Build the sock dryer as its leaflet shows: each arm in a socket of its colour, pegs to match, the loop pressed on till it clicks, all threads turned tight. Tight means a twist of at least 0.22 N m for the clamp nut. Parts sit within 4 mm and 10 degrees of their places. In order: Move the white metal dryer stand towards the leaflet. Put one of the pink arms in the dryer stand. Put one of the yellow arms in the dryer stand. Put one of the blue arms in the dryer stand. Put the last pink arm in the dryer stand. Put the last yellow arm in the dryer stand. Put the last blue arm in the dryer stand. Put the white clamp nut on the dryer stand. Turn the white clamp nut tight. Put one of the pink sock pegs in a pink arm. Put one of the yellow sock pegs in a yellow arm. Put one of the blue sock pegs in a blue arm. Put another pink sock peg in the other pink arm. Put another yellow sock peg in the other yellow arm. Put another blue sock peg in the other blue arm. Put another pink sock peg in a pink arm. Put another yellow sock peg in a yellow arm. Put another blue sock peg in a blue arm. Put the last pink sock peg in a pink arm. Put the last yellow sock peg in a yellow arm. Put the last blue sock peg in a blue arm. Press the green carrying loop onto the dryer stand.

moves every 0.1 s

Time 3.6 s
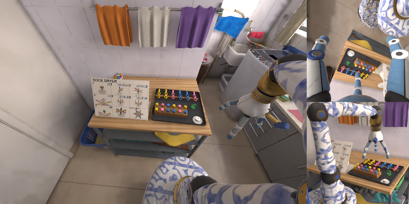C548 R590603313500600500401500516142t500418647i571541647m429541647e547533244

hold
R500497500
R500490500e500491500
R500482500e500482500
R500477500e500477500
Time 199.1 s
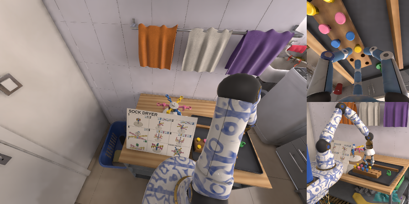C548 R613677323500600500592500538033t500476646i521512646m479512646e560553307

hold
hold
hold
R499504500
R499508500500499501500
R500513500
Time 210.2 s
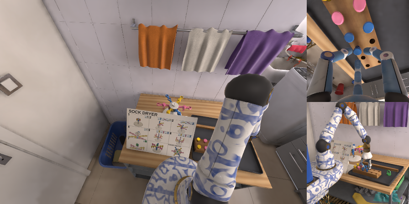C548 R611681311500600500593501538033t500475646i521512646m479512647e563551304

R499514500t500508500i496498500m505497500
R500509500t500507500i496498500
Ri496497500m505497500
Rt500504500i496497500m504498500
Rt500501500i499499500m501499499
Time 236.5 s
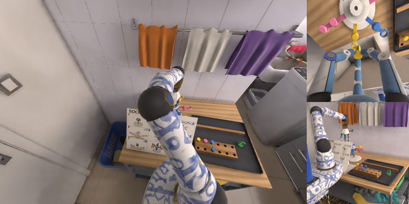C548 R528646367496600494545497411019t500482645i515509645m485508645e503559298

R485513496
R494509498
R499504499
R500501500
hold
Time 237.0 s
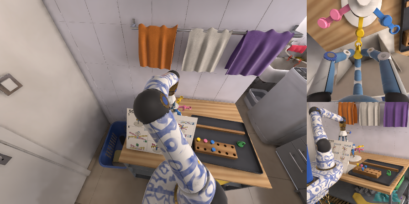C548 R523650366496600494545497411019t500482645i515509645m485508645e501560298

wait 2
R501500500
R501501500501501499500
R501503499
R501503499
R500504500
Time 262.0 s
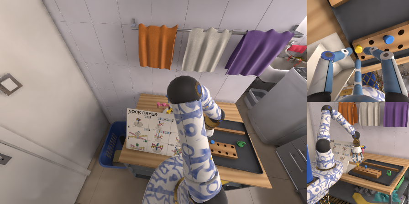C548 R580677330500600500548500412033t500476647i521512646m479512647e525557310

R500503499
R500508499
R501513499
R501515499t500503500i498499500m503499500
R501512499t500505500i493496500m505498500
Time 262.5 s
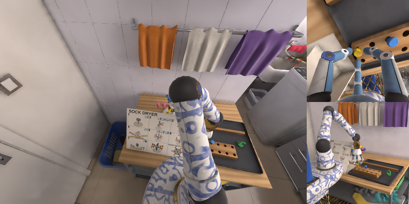C548 R580682330500600500548500412031t500477647i521512646m480511647e526560313

R500507500i496498500m505497500
R500503500t500505500i496498500m505497500
R500501500t500505500i496498500m504497500
Rt500502499i497498499m504498498
Rt500505497i492495496m509495495
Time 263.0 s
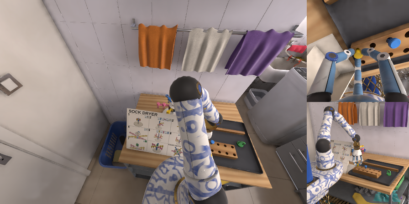C548 R580684330500600500548500412021t500482647i516509647m484509647e527560314

R500497500t500509495i487492493m514492492
R500491500t500510495i487493492
R500482499i487494493m512493493
R500475499t500506498i492496496m508495496
R500471500t500506497i492496496m509495495
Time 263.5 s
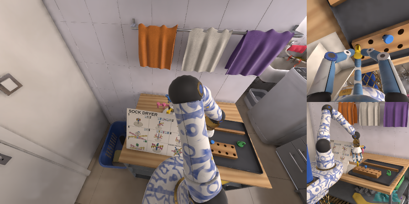C548 R580675330500600500548500412019t500482646i515508646m485508646e526556309

R500471501t500508496i490495495m511494494
R500478500t500509496i489494495m512493494
R500486500i488493494m512492493
R500493500t500509496
Rt500506498i492496496m508495496
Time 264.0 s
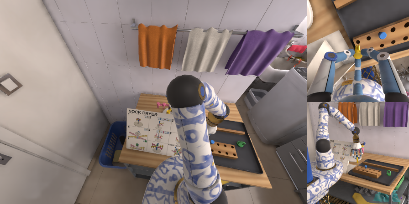C548 R580667330500600500548500412019t500482646i515508646m485508646e523552303

hold
hold
R505498507500493500500
R510495517501484500500e508503507
R515492531502471500500e514504510
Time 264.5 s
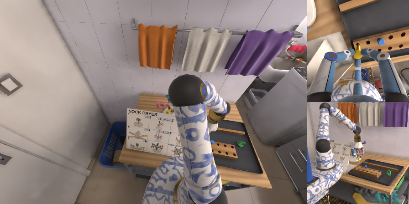C548 R582666335500600501561500421019t500482646i515508646m485508646e525552304

R518489543502459499500
R517486549503451498500t500508496i490495495m510494495
R513485552503447498500t500510495i489494494m511493494
R507485551503446497500i488494494m512493493
R503486551503446497500
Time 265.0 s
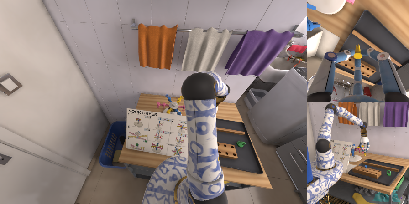C548 R588659361501600504600499501019t500482646i515509646m485508646e535555310

R498486550504446496500e513507509
R493486548503447496500e510507509
R487486547503447496500e509507508
R484487546503447495500e508508509
R480488545503447495500e506510509
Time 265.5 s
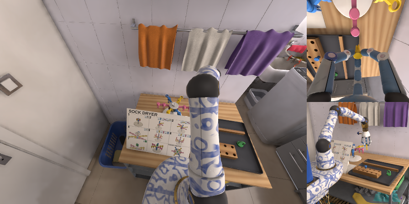C548 R583652386502600509555491583019t500482646i515509646m485508646e541559315

R474488544503447494500
R469489542502447494500
R466491540502448493500
R466494534502455494500
R468497527502463495500
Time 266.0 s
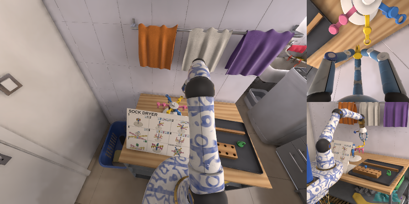C549 R566647406503599513468489594019t500482646i515509646m485508646e542566321

R477502517502476497500
R486506509501487499500
R494506503t500507497i491494495m510493495
R499503501501499500500t500506497i493495496m508495496
R500501500
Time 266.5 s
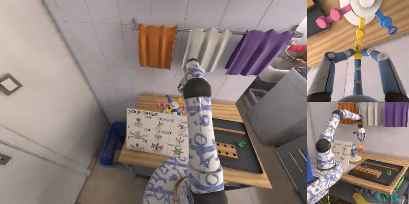C548 R561650410503599515452488587019t500482646i515508646m485508646e541569323

hold
R500500500500500500500
hold
hold
R500502500
R499504500
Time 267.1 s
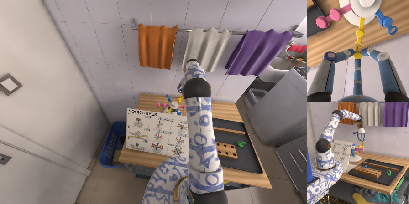C548 R561650410503599515452488587019t500482646i515508646m485508646e541569323

R499504500
R499503500
R500503500
R500504500
R501503500
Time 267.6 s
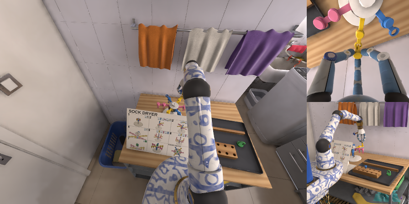C548 R560652410503599515452488587019t500482646i515508646m485508646e540570323

hold
R500500500
hold
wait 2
R500506501m507494496
R500513502
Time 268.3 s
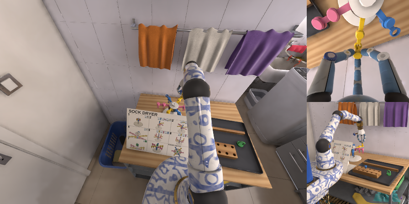C548 R560654411503599515452488587019t500482646i515508646m485508646e541570324

R501520503
R501523503
R500520503
R500513502t500505498i494497497m506496497
R500506501t500502499i498499499m502499499
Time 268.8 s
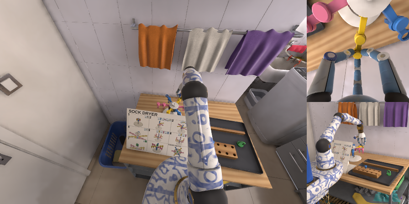C548 R561663412503599515452488587020t500482646i515508646m484508646e541575327

Rt500499500i501500500m499500500
Rt500499500i501500500m499501500
Rt500498500i502501500m499501500
Rt500498500i502501500m498501500
Rt500497500i503502500m497501500
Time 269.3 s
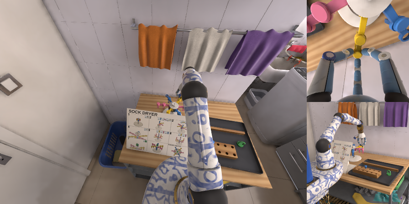C548 R561664412503599515452488587025t500479646i518510646m482509646e541575327

Rm496502500
Rt500498500i503502500m497502500
Rm498502500
Rt500499500
Ri501501501
Rt500499501
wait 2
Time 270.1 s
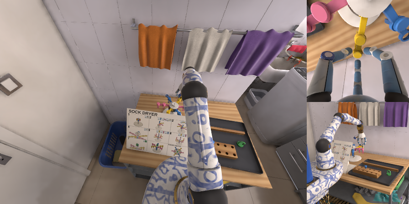C548 R561664412503599515452488587033t500475647i522512647m479512646e541575327

R501490499
R503481494499499499500e497490494
R511477476498495499500e498475484
R519480457497490499500
R526487444497486499500
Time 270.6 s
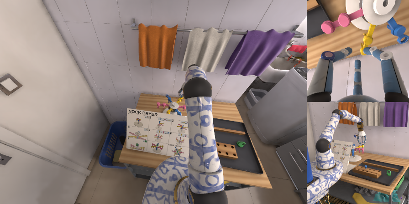C549 R565656402503599513445491583034t500475647i522512647m479512646e541565320

R529495438496485499500
R530502437496485499500
R529505437495484499500
R529508437495484499500
R530510437495485499500
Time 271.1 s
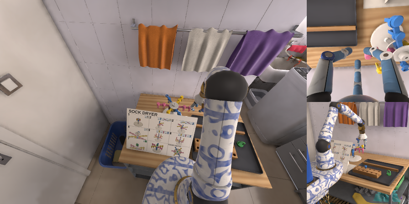C548 R581656370502600508424496565034t500475647i522512647m479512646e549549303

R529513437496485499500
R529515438496485499500
R529518439496485499500e515493484
R528521441496485500500e516497489
R524524449496487500500
